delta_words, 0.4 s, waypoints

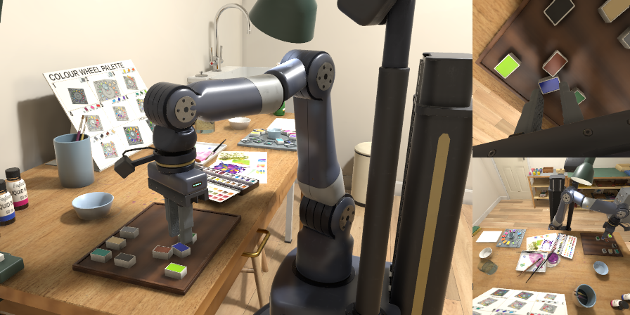R -100 353 646, 1 100 0, -68 0 74, 24. Base. Camera 402, 0 32 95, 100 1 0

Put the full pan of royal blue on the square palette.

R near 2 ccw 2 B500500500
